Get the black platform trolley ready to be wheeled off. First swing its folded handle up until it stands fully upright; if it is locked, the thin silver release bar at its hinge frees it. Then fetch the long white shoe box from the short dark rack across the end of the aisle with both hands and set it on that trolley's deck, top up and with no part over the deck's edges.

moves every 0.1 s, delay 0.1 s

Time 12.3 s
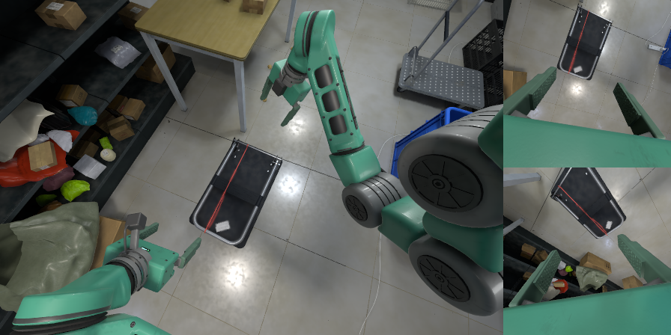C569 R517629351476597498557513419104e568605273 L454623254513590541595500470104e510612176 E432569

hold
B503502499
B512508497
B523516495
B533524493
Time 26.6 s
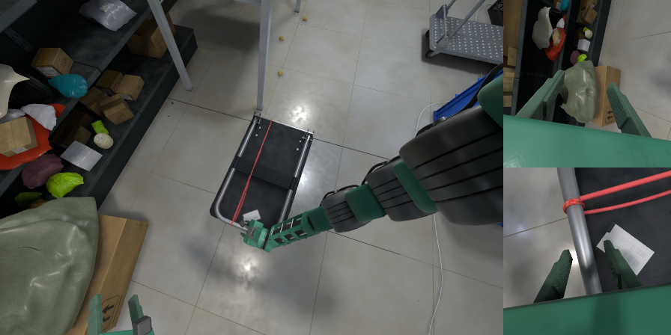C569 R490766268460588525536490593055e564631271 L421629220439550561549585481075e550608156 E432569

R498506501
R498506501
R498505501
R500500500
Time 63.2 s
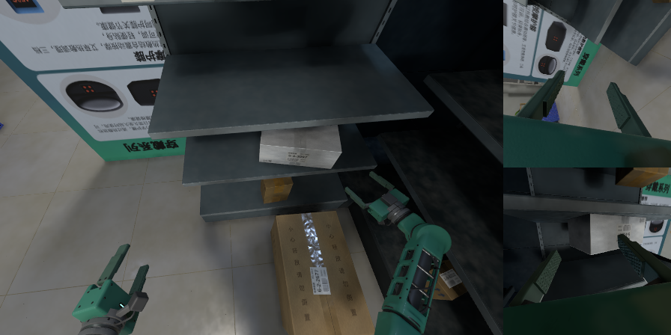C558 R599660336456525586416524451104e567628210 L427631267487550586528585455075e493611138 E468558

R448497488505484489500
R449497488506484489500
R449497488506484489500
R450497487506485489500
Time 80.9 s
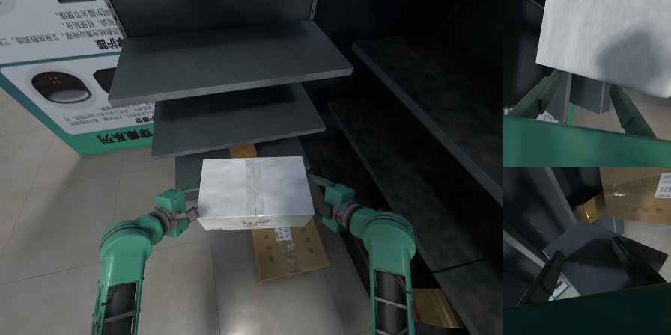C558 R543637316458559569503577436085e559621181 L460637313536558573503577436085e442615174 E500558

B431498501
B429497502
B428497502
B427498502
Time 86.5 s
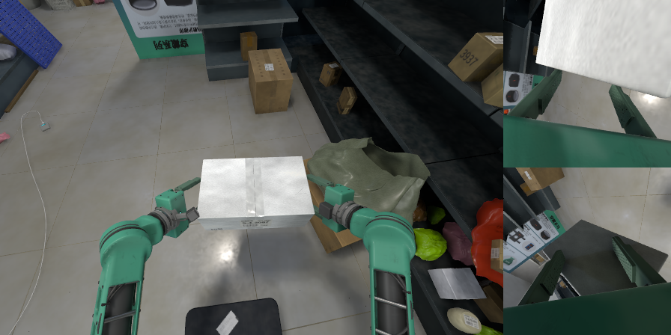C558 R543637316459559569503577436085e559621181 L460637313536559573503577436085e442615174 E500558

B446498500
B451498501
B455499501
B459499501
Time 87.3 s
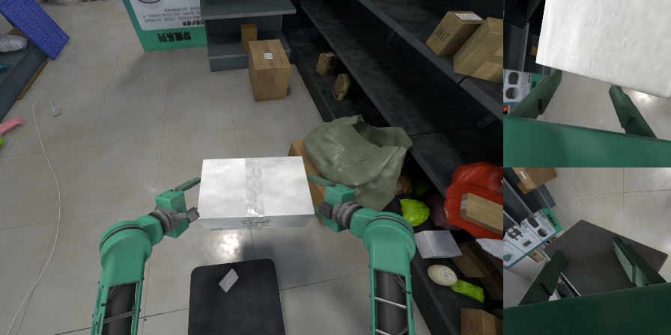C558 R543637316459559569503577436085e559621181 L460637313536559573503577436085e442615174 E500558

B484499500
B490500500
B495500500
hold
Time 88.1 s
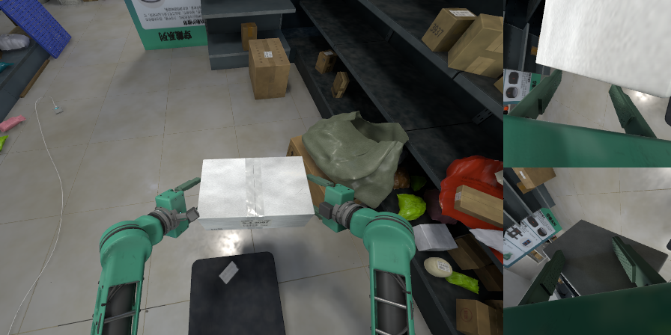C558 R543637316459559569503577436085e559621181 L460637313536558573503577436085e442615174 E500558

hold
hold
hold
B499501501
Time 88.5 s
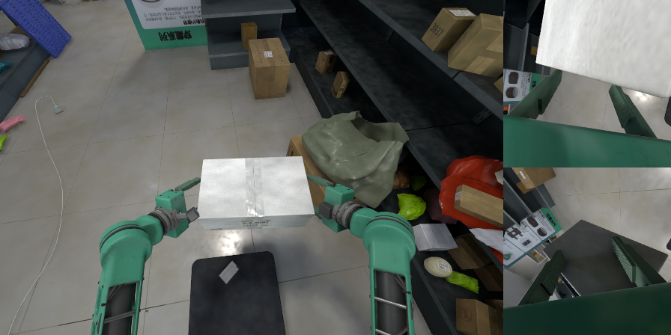C558 R543637316459559569503577436085e559621181 L460637313536558573503577436085e442615174 E500558

B498502502
B497503503
B496504504
B495505505
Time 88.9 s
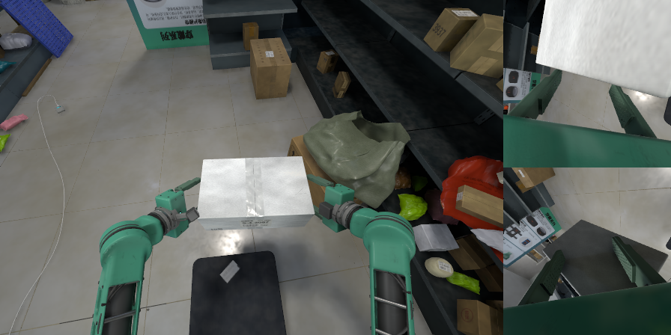C558 R543637316459559569503577436085e560621181 L460637313536558573503577436085e442615174 E500558

B494505506
B493506507
B493506507
B493507507
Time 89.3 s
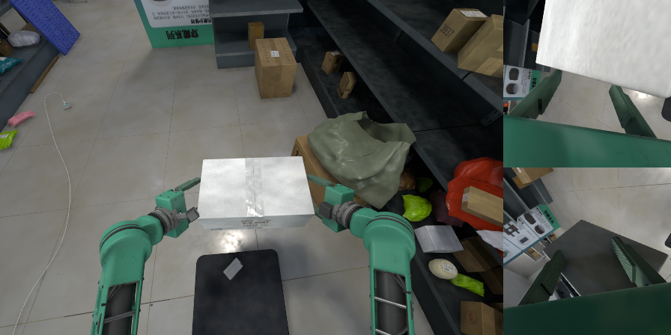C558 R543637316459559569503577436085e560621181 L460637313536558573503577436085e442615174 E500558

B493507507
B493506507
B493506507
B493506507
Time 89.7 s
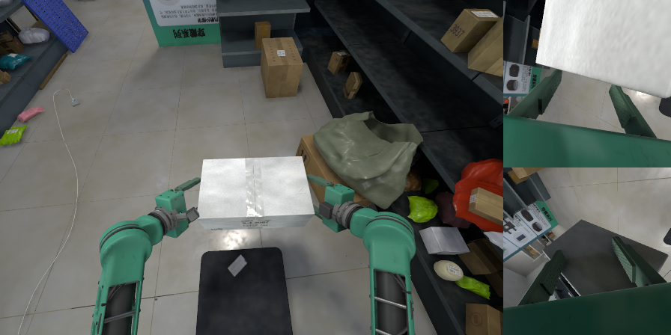C558 R543637316459559569503577436085e560621181 L460637313536558573503577436085e443615174 E500558

B494505506
B495504504
B497503503
B498502503
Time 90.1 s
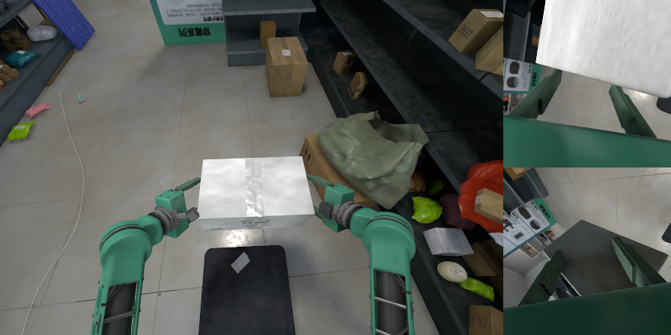C558 R543637316459559569503577436085e560621181 L460637313536559573503577436085e442615174 E500558

hold
B499501501
B498502501
B496503503
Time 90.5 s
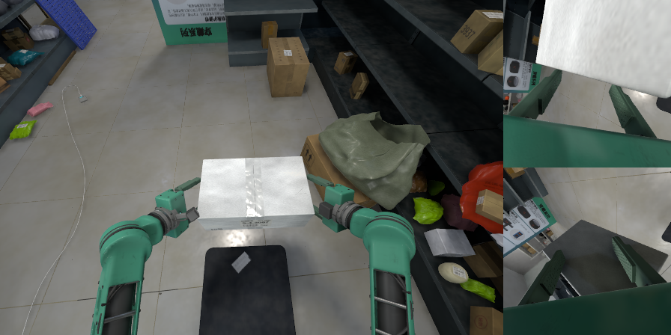C558 R543637316459559569503577436085e559621181 L460637313536558573503577436085e442615174 E500558

B495505505
B494506506
B493506507
B493506507
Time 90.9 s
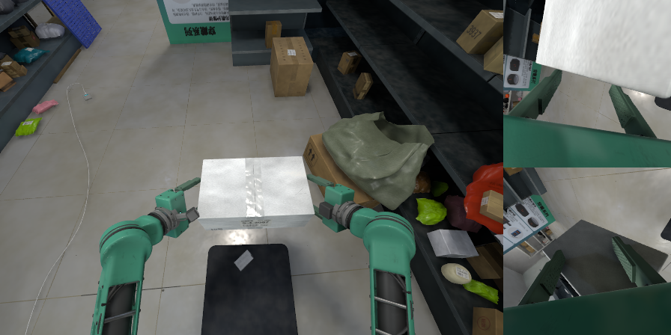C558 R543637316459559569503577436085e560621181 L460637313536558573503577436085e443615174 E500558

B494506506
B495505505
B496503504
hold
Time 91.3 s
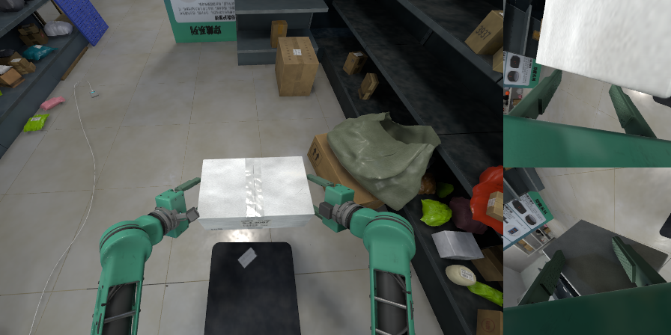C558 R543637316459559569503577436085e560621181 L460637313536559573503577436085e442615174 E500558

hold
hold
hold
hold
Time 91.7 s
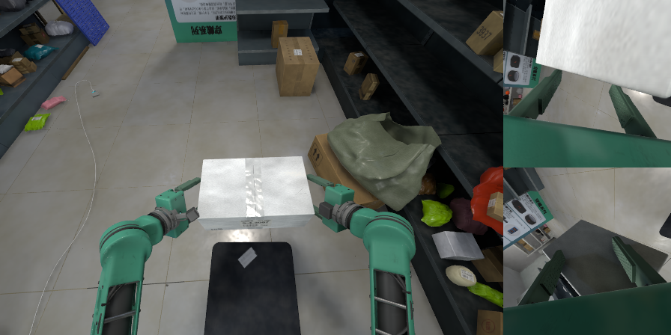C558 R543637316459559569503577436085e559621181 L460637313536558573503577436085e442615174 E500558

hold
hold
hold
hold
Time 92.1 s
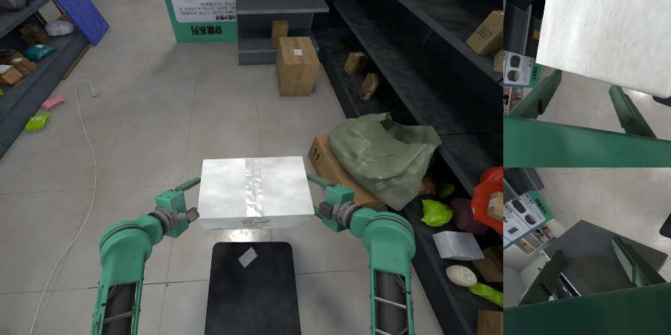C558 R543637316459559569503577436085e559621181 L460637313536558573503577436085e442615174 E500558

hold
R489497500
R489502499 L510502500
R490509499 L510509499
R489519497 L510518497
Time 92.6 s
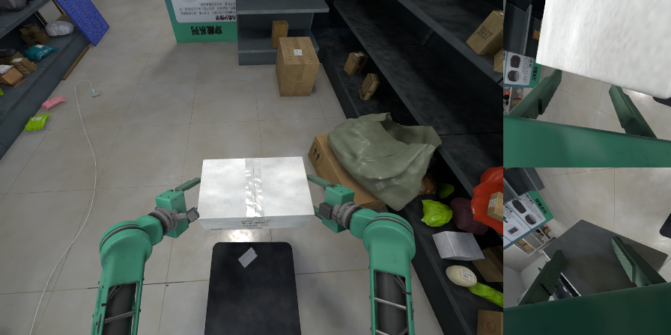C558 R543638316459559569503577436085e559621180 L460638313536558573503577437085e442616174 E500558

R489526496 L509526496
R489535493 L509537494501504497500
R489541492501497503500 L509543493
R489546491 L509545492500504498500
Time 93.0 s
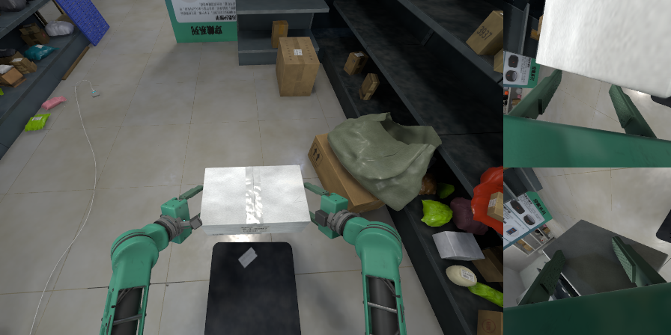C558 R543649314458559569503577436085e559622176 L460650311537558573503577437085e442617170 E500558

R489548490501498503500 L509547492
R490550490501498503500 L508549492500504498500
R489551489501498503500 L508550492500504498500
R490550490 L508550492500504498500
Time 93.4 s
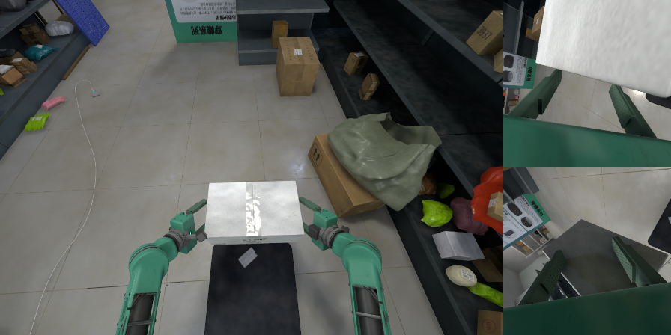C558 R543670309459559570502577436085e558625172 L460670307537558572502577437085e443620168 E500558

R490550490501498503500 L508549492500504498500
R490550489 L508549490
R491549488 L508549488500504498500
R491546484500498502500 L508547485
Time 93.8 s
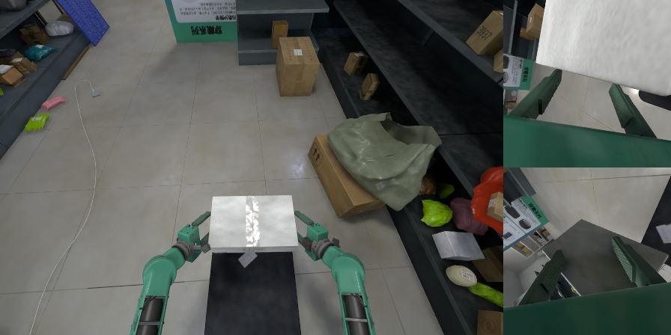C558 R542692304459558570501577437085e558627170 L459691303538558572501578437085e443624168 E500558

R491542482 L508544483
R491539481 L508540481
R491537479500498503500 L508537480
R491534478 L508533479
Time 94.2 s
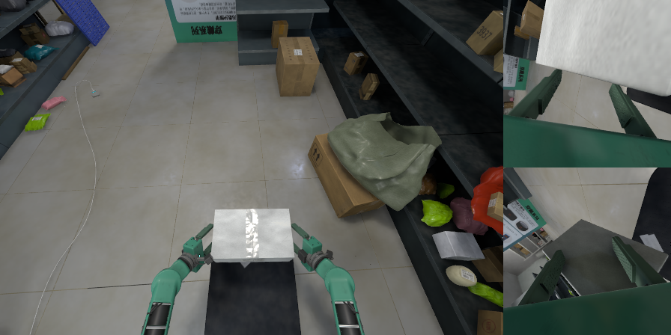C558 R542710297460558571501577437085e558630169 L459710296539558572501578437085e443628169 E500558

R491533477 L508533477
R492531476 L509531475
R492530475 L509530474
R492530474 L509530473
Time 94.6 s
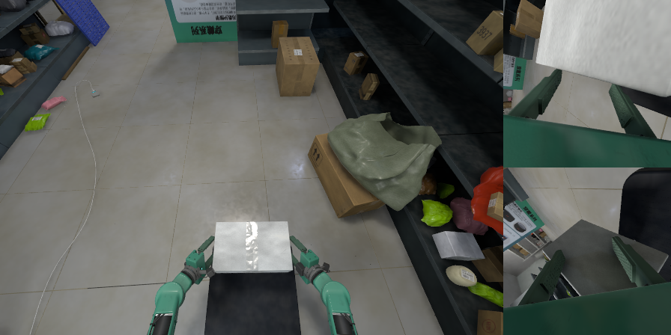C558 R542724287460558571501577437085e558631167 L459724287538558572501578437085e444630167 E500558

R492530473 L508530473
R492528474 L508529474
R492527475 L508527475
R492523479 L509523479
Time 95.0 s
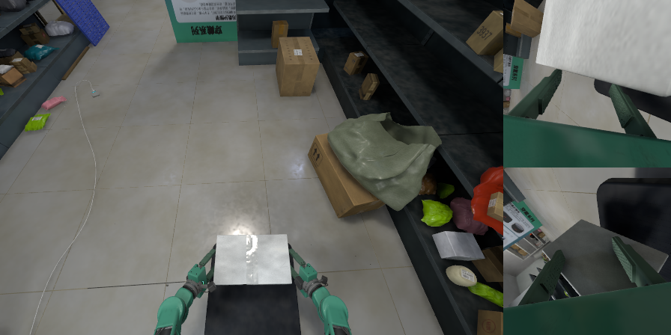C558 R542737276460558571501577436085e557633166 L459737276538558572501578437085e444632165 E500558

R492519484 L509519483
R491514489 L508514489
R491510493 L508510493
R491508495 L508508495
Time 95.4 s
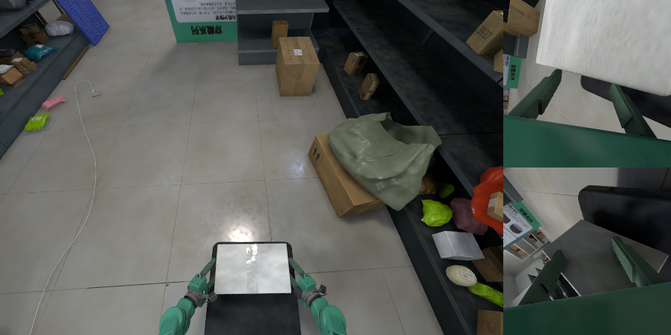C558 R542745269460559571501577436085e557634168 L459745269538558572501577437085e444634166 E500558

R492508496 L509508495
R492508495 L509509495
R492507495 L509508496
R492508496 L509508495
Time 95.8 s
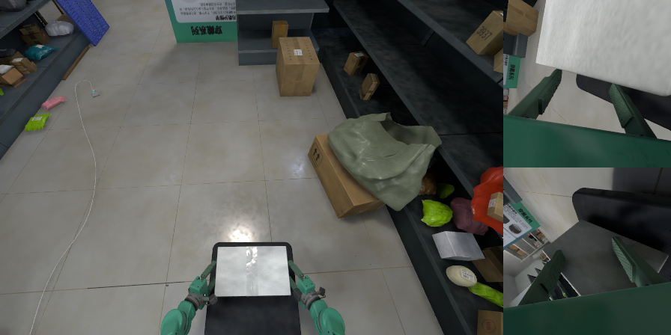C558 R542749268460559570501577436085e557635170 L459749267538558572501577437085e444634168 E500558

R491507497 L508507496
R491504497 L508505497
hold
R492500499
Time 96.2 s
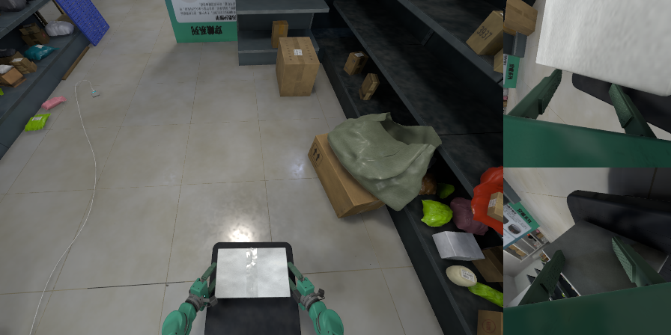C558 R542752266460559570501577436085e557635172 L459752266538558572501577437085e444635171 E500558

hold
hold
R492499499
R492500499 L509500499
R492501499 L509501499
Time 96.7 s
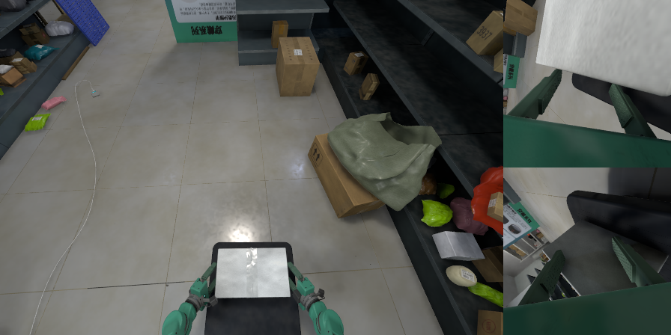C558 R542752266460559570501577436085e557635172 L459752266538558572501577437085e444635171 E500558

R491502499 L509502499
hold
hold
hold
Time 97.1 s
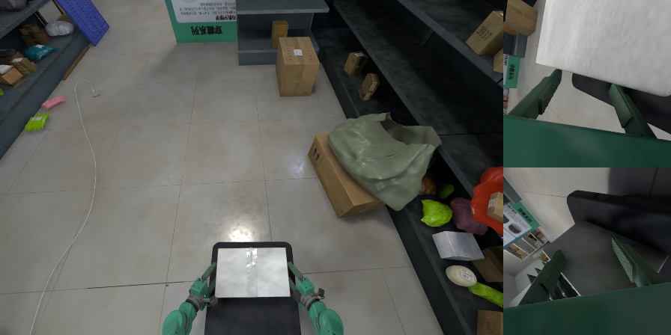C558 R542752267460558571501577437085e557636173 L459752266538558572501578437085e444635171 E500558

hold
R498501497500498503519 L502502498500504498519
R506501497 L495502498
R514501498 L486501498
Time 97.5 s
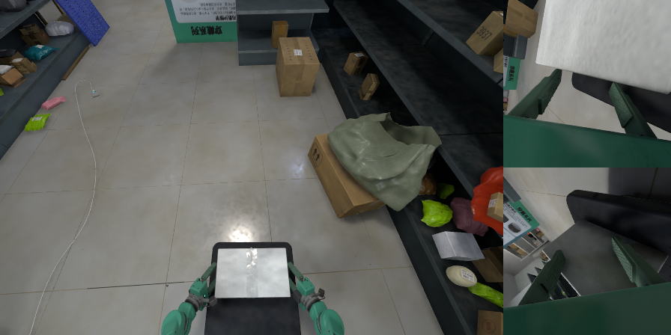C558 R543753266458558570501577437085e557636173 L459753266540557571500578437085e444635172 E500558

R519498501 L481497500
R517490506 L483490506
R514482512 L487482512
R509473517 L491473517
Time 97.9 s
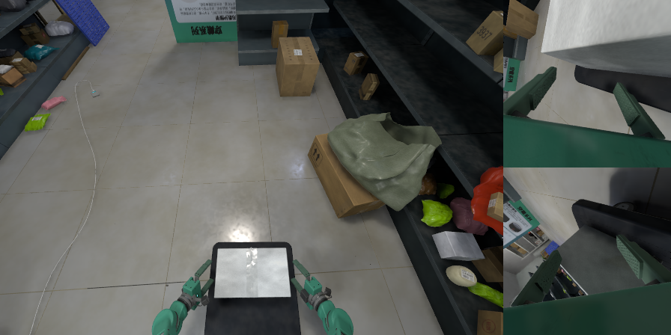C558 R549750267457557570500577437104e556636175 L452750267542557571500578437104e445635174 E500558

R505466520 L494466520
R503463521 L496463522
R503462523 L497462523
R504462524 L497463523
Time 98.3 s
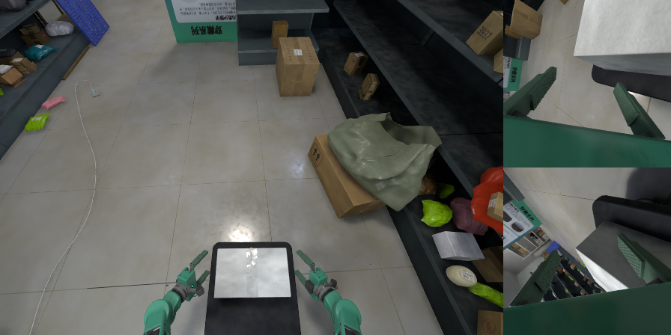C558 R552736276457557570500577436104e554634170 L450736275542557571500578437104e447633169 E500558

R503462523 L497462524
R503463522 L497463523
R503463522 L496462522
R503461524 L497461523
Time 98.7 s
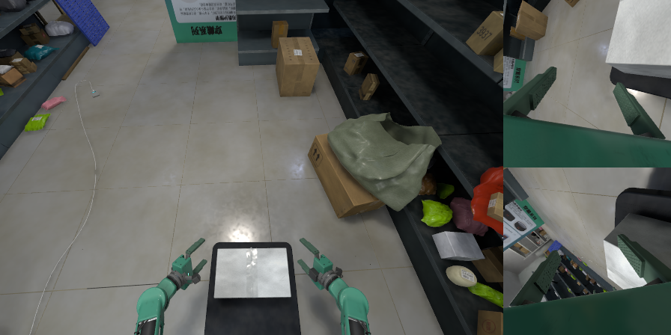C558 R553720285457557570500577437104e554632167 L448720285542557571500578437104e447631166 E500558

R502459525 L498459525
R502456527 L498457527
R502455528 L498455528
R501455527 L498454528
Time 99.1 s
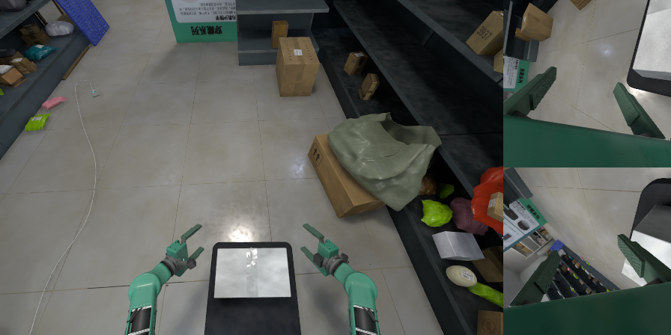C558 R554703296457557570500577437104e555630168 L447703295542557571500578437104e446629167 E500558

R501456527 L499456527
R501458525 L499459524
R501463522 L499464522
R501472516 L499472517
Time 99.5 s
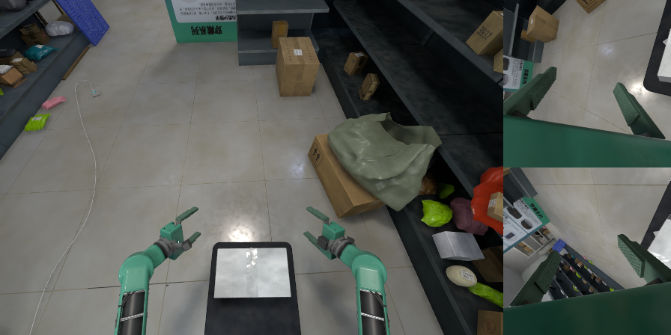C558 R555685307457557570500577437104e557629173 L446685306542557571500578437104e445628172 E500558

R501482511 L499481511
R500491505 L499490505
hold
hold
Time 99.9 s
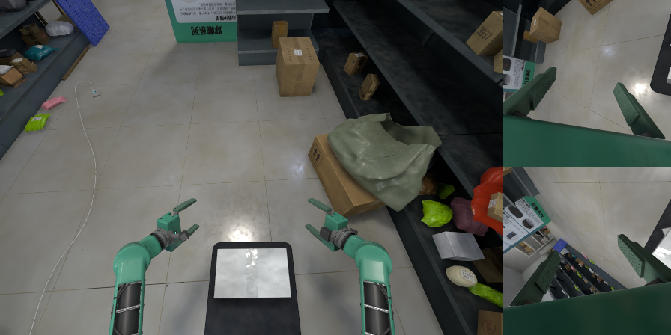C558 R555678311457557570500577437104e558629176 L446678310542557571500578437104e444627175 E500558

hold
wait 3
R500501499 L501501499
hold
hold
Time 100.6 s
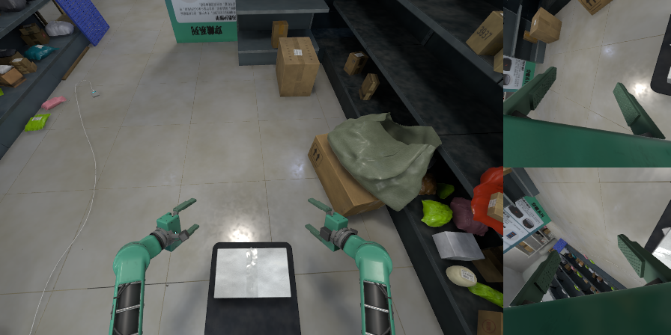C558 R555678311457557570500577437104e558629176 L446678310542557571500578437104e444627175 E500558

hold
hold
hold
hold
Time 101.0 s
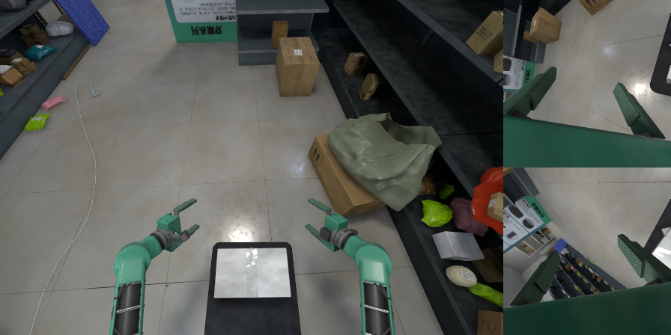C558 R555678311457557570500577437104e558629176 L446678310542557571500578437104e444627175 E500558

hold
hold
hold
hold
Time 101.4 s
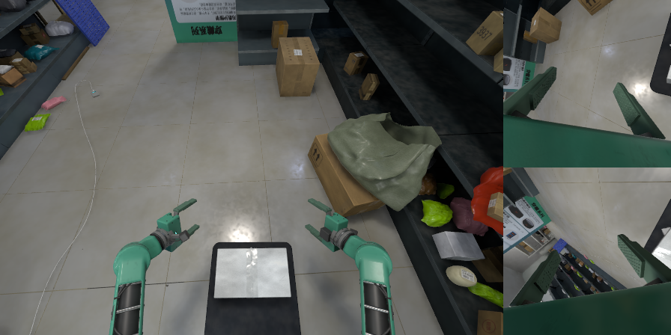C558 R555678311457557570500577437104e558629176 L446678310542557571500578437104e444627175 E500558

done
